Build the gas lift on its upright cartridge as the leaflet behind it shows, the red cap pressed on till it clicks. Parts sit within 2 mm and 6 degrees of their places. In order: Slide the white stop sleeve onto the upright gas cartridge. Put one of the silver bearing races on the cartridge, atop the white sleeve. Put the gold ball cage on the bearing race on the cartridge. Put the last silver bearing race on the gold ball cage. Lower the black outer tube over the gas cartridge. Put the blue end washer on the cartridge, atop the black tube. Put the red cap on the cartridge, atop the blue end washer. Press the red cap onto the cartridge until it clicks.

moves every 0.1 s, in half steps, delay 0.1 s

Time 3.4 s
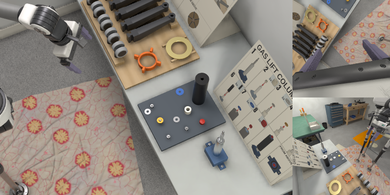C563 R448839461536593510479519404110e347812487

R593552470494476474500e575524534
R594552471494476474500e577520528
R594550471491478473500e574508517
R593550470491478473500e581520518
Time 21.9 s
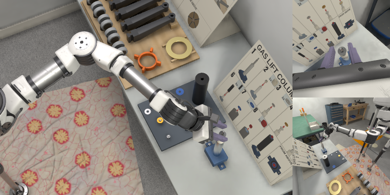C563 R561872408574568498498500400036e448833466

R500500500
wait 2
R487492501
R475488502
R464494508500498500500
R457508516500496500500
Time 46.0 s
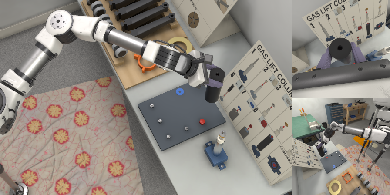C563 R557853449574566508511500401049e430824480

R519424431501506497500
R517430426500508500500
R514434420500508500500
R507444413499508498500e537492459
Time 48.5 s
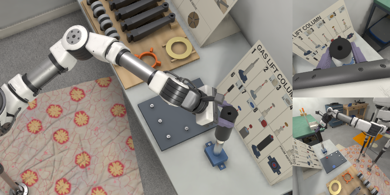C563 R561842408575566499498500400049e446819462

R498584501
R500584500
R498582501
R498572501
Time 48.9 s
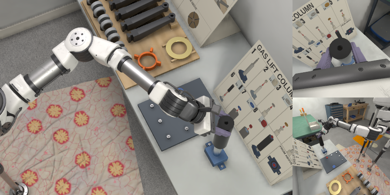C563 R561859408575566499498500400049e447827465

R498558501
R500542500
R500530500
R498520501
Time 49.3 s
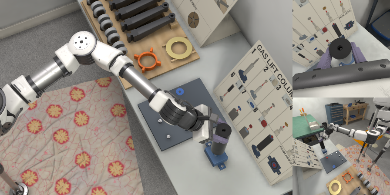C563 R561873408575566498498500400049e447834466

R498516501
R500512500
R500506500
R498502501
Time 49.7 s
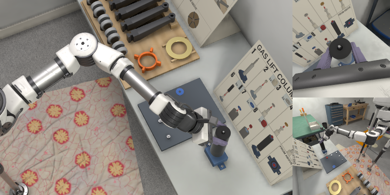C563 R561877408575566498498500400049e448836466

hold
hold
R501504502500500500521
hold
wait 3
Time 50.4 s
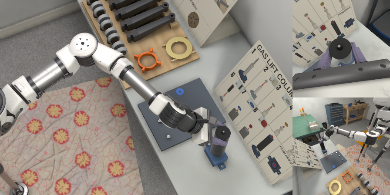C563 R561877408575566498498500400049e448836466

hold
hold
hold
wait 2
R487490499
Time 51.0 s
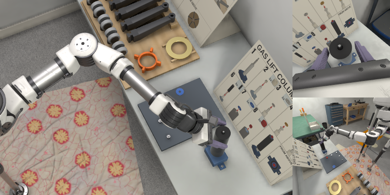C563 R561877408575566498498500400070e448836467

R471480499
R457470501500498500500
R450468504500496500500
R449480519501490502500
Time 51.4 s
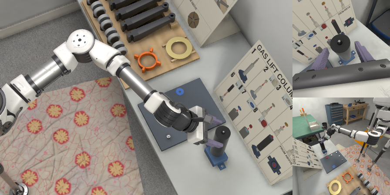C563 R556874408575566499499500400070e445834469

R451494538501484502472
R451516559500478500500e461492536
R453534578500474500500e458504539
R457548589499472503500e461512536
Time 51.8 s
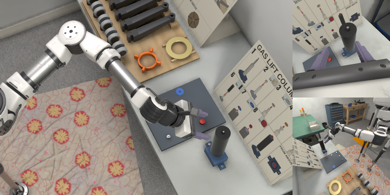C563 R545872416575566507510500400070e438831476

R462556592499470503500
R467558592500470500500
R470558593500470500500
R471560592500472500500
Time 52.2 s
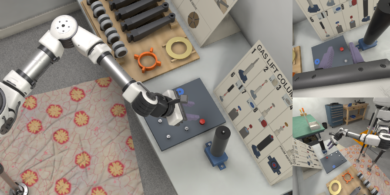C563 R537883435571566523530500405042e430835483

R472562590501472502500e475526519
R474562589501470502500e480526515
R476562588500470500500e483528511
R478562583500472500500
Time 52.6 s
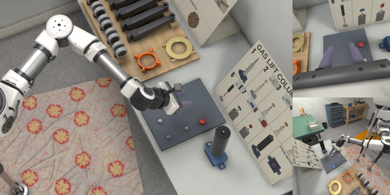C563 R531896454565567537550500413042e424841488

R481558573501476502500
R488546555501480502500
R495536535500486500500
R500518515
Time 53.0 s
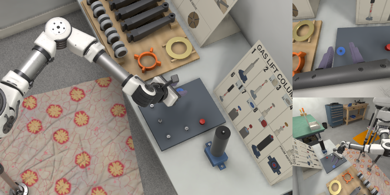C563 R528908470556567548565500424042e421848490

R500506504500498500500
hold
hold
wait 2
R505518502
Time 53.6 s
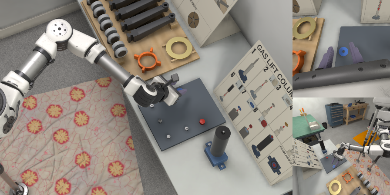C563 R528911472555567550567500426042e422849490

R509538505
R507544506
R503536503
R501520502
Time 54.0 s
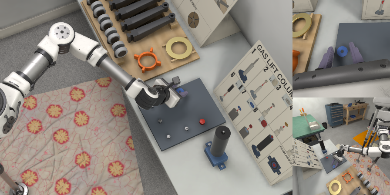C563 R529918473555567550567500426042e423853489

hold
hold
R500504500500500500460
R500504500500500500460
R500504500498500501460
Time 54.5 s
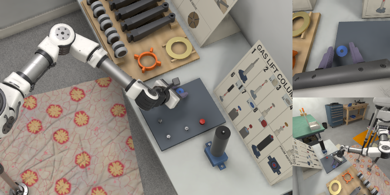C563 R529919473556566550567500426042e423854489

R498504501499500503462
hold
hold
hold
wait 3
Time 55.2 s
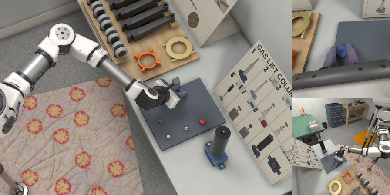C563 R529919473555567550567500426028e423854489

hold
R500486500
R501468497500502500500
R507444486500508500500
R514430472500516500500
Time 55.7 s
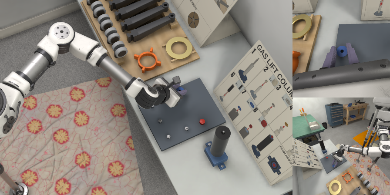C563 R529914472556567549566500425028e422853489

R523416456500522500500e505444496
R526408448500524500500
R530406442500524500500
R533410439500526500500
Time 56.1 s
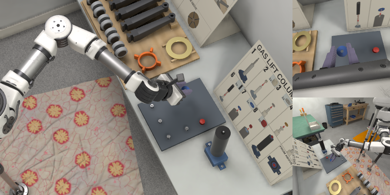C563 R534896463563567540554500416028e423842489

R535414433500526500500
R535416429500526500500
R536420426499524498500
R537424424499524498500e528466473
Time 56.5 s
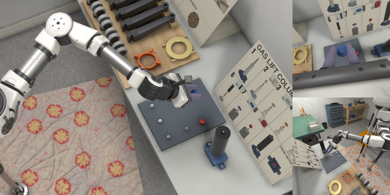C563 R541878449569567528537501407028e427834485

R540430420500526500500e534466466
R542438415500526500500
R546450409500526500500
R548462406500524500500
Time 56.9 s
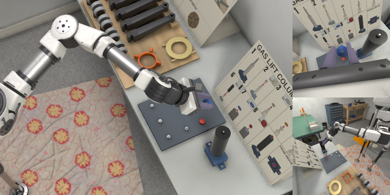C563 R550864431573567514519500402028e434827478

R546480407500524500500
R542498413499522498500
R533512434499516498500
R521518457500512500500
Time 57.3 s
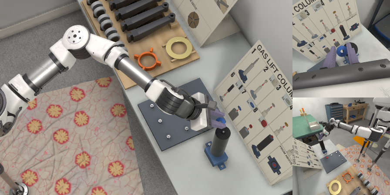C563 R559861412574567502502500400028e444827468

R509518479
R502514495
R500512500
R500510500
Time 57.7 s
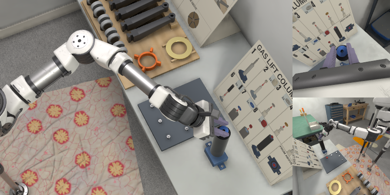C563 R561864408574567499498500400028e447830465

R500506500
hold
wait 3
R501502502
hold
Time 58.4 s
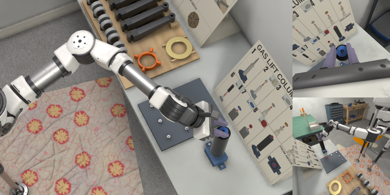C563 R561865408574567499498500400028e447830465

hold
R500502500
R500506500
R500510500
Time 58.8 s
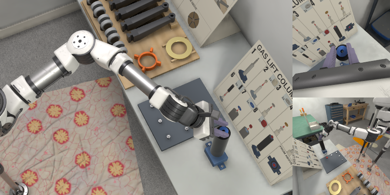C563 R561866408574567499498500400028e447830465

R500514500
R500516500
R500512500
hold
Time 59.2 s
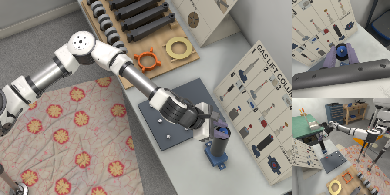C563 R561868408574567499498500400028e447832465

hold
R500502500500500500514
hold
hold
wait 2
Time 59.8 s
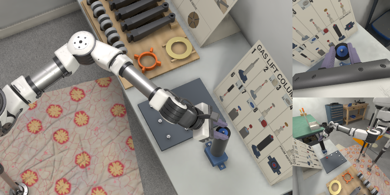C563 R561869408574567499499500400041e447832465

hold
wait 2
R489494500
R475488502
R459490511500498500500
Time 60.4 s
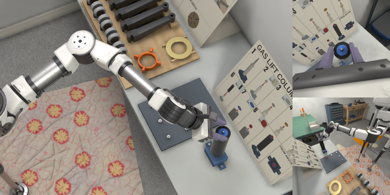C563 R559868408574567499499500400042e447832466

R448502522500498500492
R442524537500496500500
R443544550500494500500e450510551
R453562559500494500500e451520549
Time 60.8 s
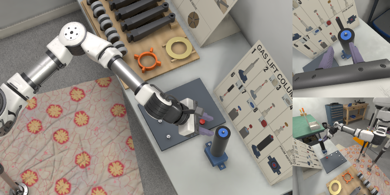C563 R548871414574567501501500400038e440831474

R467572561500496500500
R482580562500494500500
R494582559500494500500
R504584557500494500500
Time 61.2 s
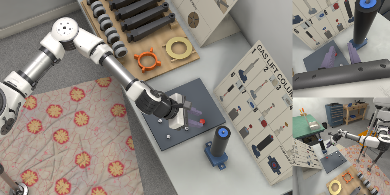C563 R542886427575566504505500400034e431838483

R512584554500494500500
R519582544e501544502
R521574535500496500500
R518556523500496500500
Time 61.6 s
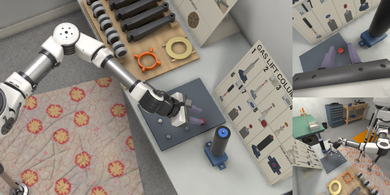C563 R545903437575566506508500400034e429848485

R514540512
R509520505
R503506501
hold
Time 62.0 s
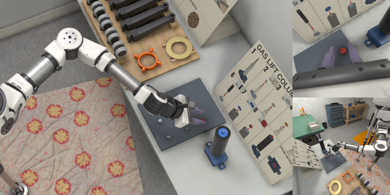C563 R548911439574566507510500400034e430854484

hold
R504516500
R509532501
R509540501
R506532500e510516492
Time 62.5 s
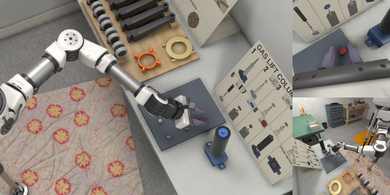C563 R549914439574566507510500401034e431856483

R502518499e507506495
hold
hold
R499500503500500500466
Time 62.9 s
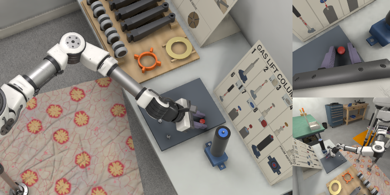C563 R549918439574566507510500400034e432859482

hold
R500500500
hold
hold
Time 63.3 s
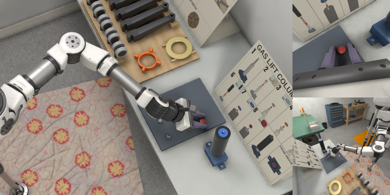C563 R549918440574566507510500400028e432859483

hold
hold
hold
R500486500
R500468500
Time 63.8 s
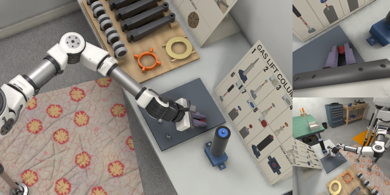C563 R549918439574566507510500400019e432859483

R501448497
R501436493500502500500
R504420490500504500500
R505408485500504500500
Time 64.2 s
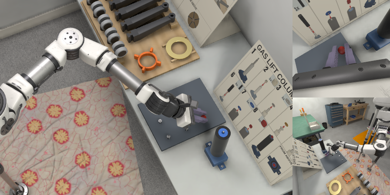C563 R550906439575566507509500400019e431853483

R507402480500504500500e504430494
R508402473500506500500
R513404469500506500500
R513408464500504500500
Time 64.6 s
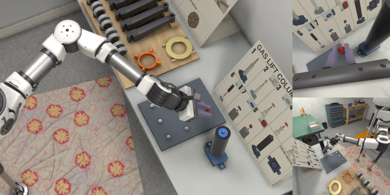C563 R551886434575566504505500400019e432840482

R515410459500504500500
R517414452500506500500
R522424443
R523438436500504500500
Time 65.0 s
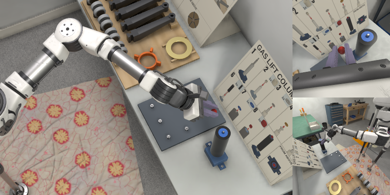C563 R554867425575566501502500400019e436830477

R524464433500504500500
R524486438499504498500
R520506450
R513516464500502500500
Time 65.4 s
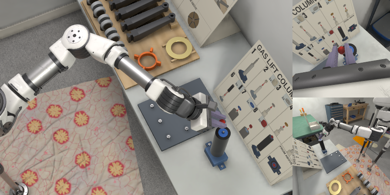C563 R560860411575566499499500400019e444827468

R506518482
R502516495
R500512500
R500510500
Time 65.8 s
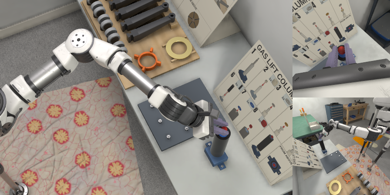C563 R561864408575566499499500400019e447828465

hold
hold
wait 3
R500502500
R500504500
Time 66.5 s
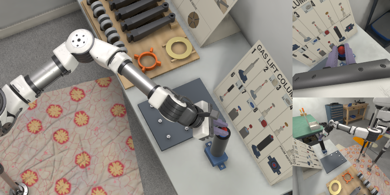C563 R561865408575566499498500400019e447829465

R500508500
R500510500
R500510500
R500510500
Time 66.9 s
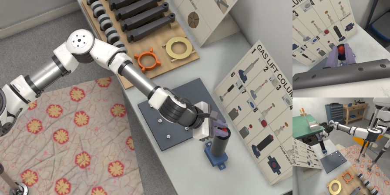C563 R561867408575566499498500400019e447830465

Re498496501
hold
hold
hold
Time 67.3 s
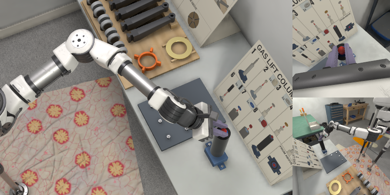C563 R561867408575566499498500400019e447829465

R500504500500500500513
hold
hold
hold
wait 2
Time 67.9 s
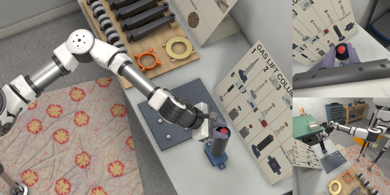C563 R561868408575566499498500400032e447829466

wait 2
R500490500
R500480500
R500478500
R500484500
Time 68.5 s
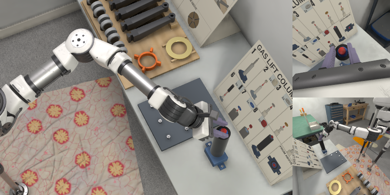C563 R561865408575566499498500400032e447828465

R500490500
hold
hold
R500500500500500500468
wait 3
